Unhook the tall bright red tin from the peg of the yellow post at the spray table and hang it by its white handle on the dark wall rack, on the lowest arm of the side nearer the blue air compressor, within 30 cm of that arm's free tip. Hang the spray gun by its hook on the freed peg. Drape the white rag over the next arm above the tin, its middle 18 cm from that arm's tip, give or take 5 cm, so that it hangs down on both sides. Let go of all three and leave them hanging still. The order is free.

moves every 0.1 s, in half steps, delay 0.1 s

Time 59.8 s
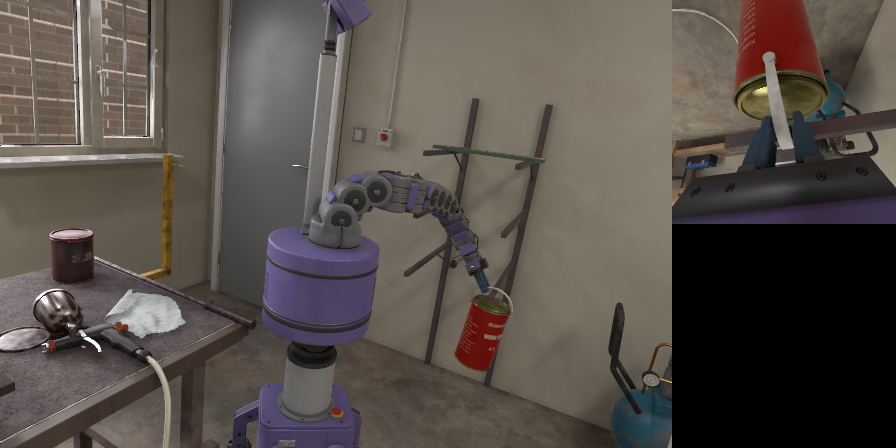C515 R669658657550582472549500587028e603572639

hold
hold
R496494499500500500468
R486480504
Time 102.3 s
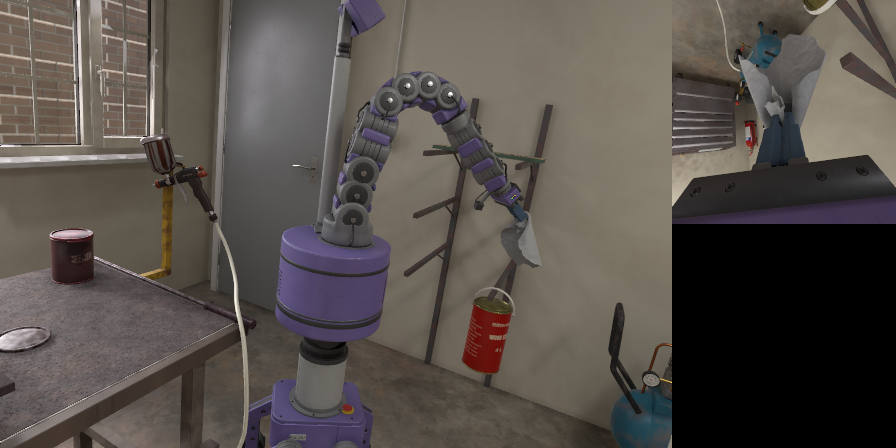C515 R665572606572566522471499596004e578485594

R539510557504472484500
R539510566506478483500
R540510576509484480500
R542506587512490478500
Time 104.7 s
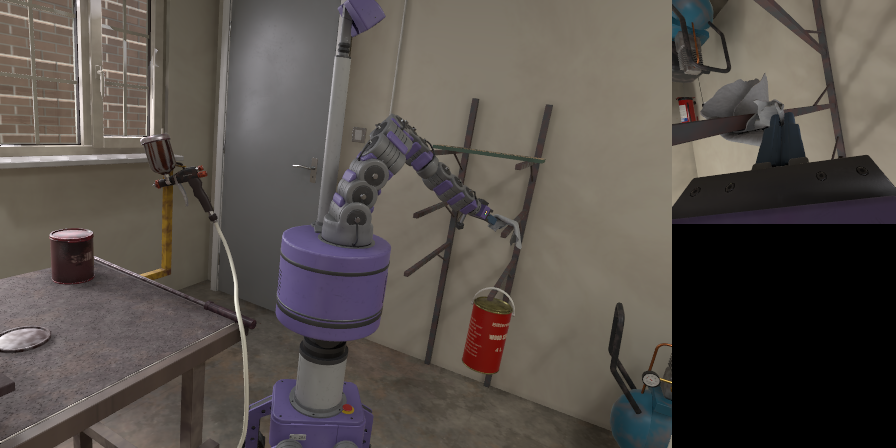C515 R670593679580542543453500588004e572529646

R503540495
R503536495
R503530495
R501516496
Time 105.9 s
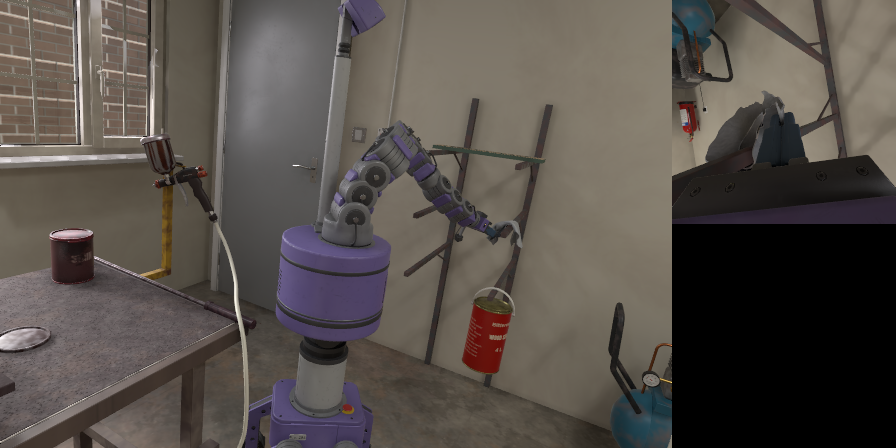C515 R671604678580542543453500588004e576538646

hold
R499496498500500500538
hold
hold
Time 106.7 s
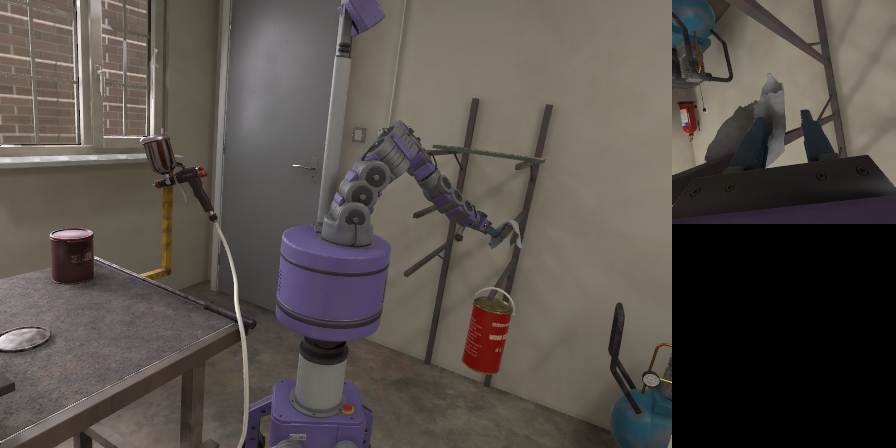C515 R671604678580542543453501588042e576538646

hold
R487492495e496492507
R469488490
R453484484
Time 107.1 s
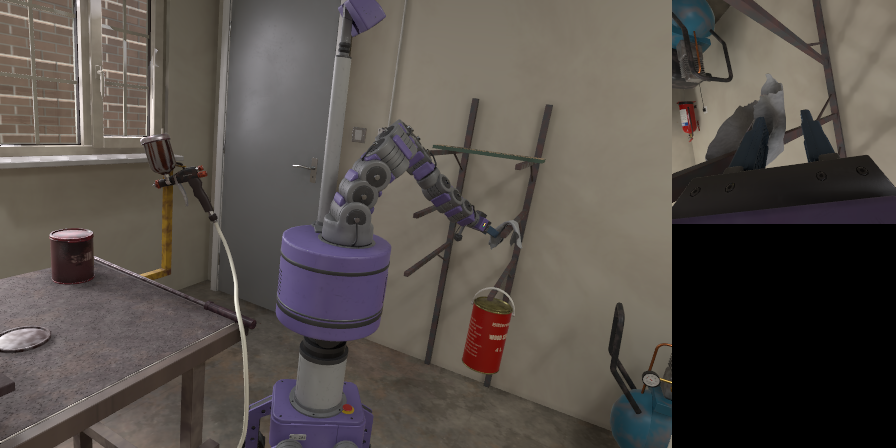C515 R669603678580542543452500588042e575537646

R443486479
R438484476499502504500
R437480472496502507500
R441472456493502513500e494410482
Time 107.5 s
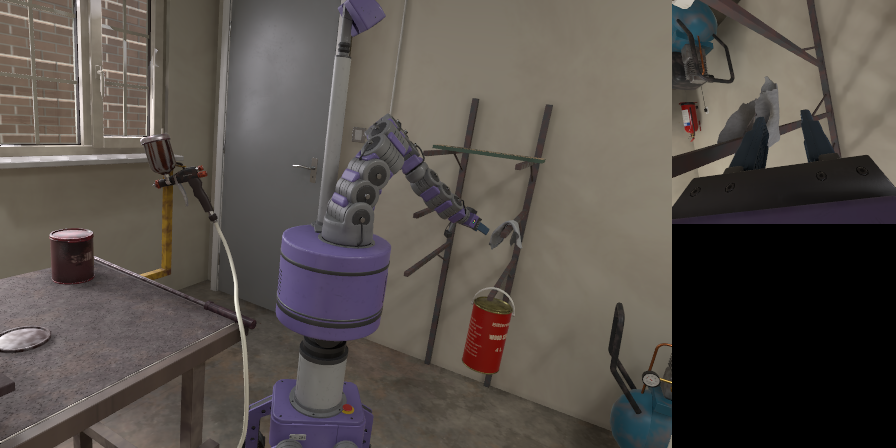C515 R657600674579544543452500588042e565533650

R444462444488500522500e514378454
R440458435486500531500e516364430
R443454434484500531500e513370415
R456460446485500527500
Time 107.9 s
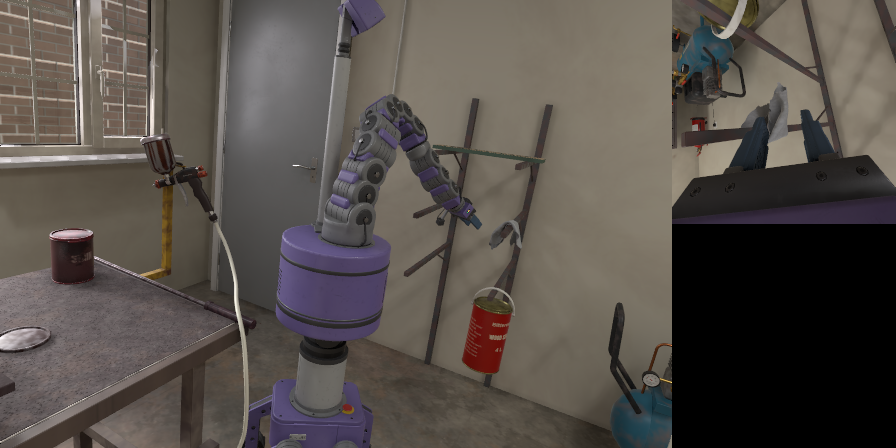C515 R645593663571559539453499588042e564512642

R469468459488500522500
R480480472491500512500
R491490485
hold
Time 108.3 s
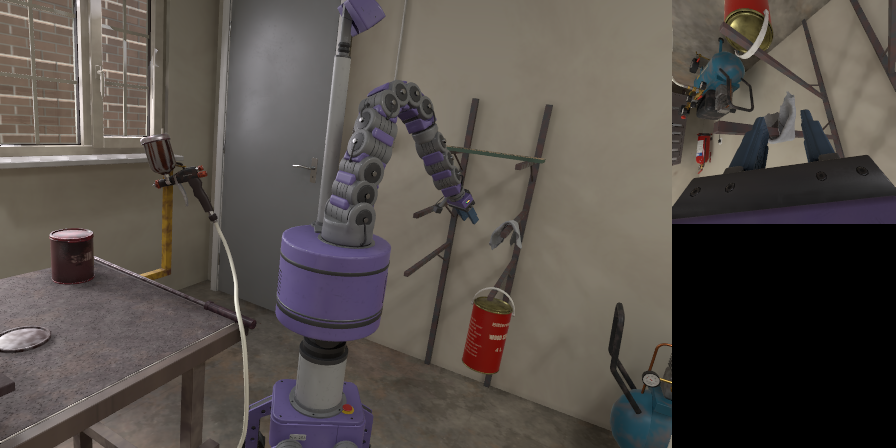C515 R639588656563570534452500588042e566495627

R500498498500500502500
hold
hold
hold
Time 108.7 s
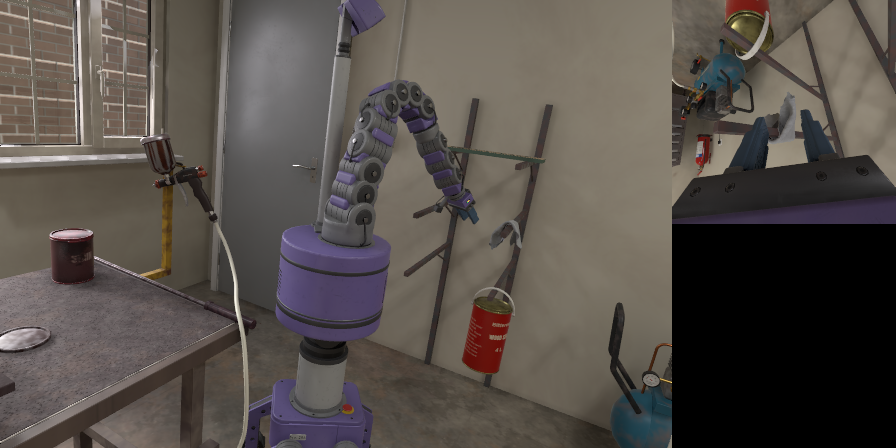C515 R639588656562571534452500588042e567494627

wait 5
R497496497
hold
hold
hold
hold
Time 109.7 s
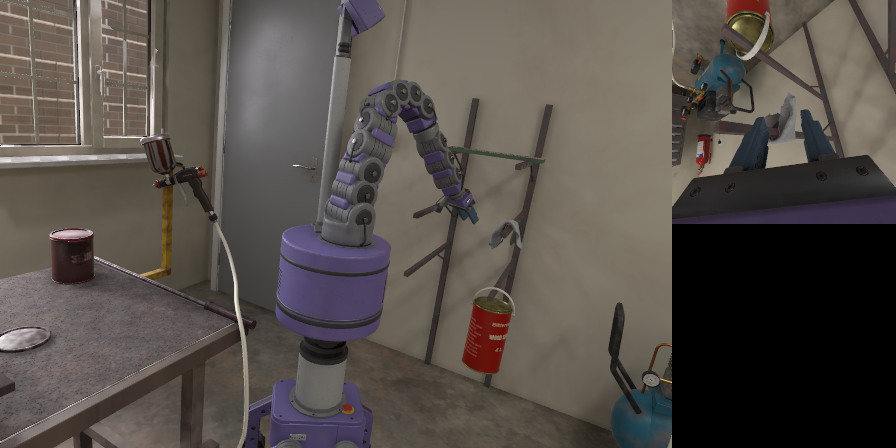C515 R639588656562571534452500588042e566494626

hold
hold
hold
hold
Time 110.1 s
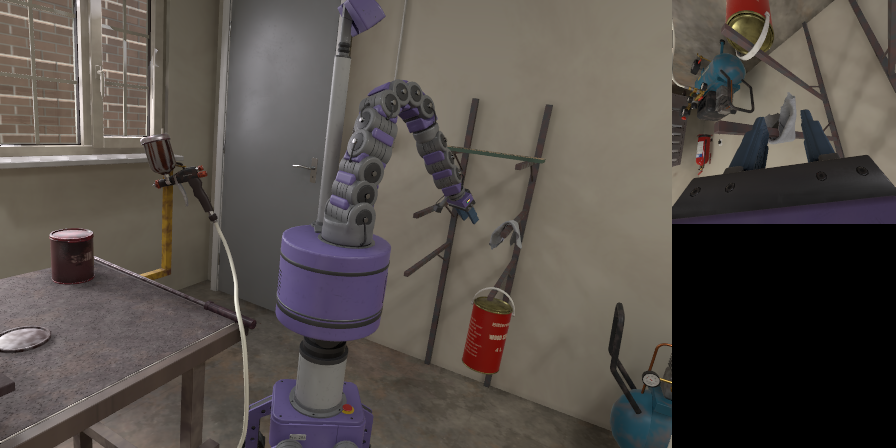C515 R639588656562571534452500588042e566494626

done
